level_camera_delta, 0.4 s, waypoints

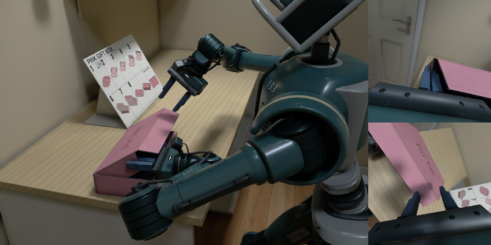R -54 438 1046, -59 80 6, -70 -55 45, 50. L -150 531 841, -98 4 20, 20 -3 98, 2. Base. Camera 1441, -1 44 90, 100 2 0

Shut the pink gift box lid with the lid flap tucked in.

R484512450518484489504 L500500500501500500498
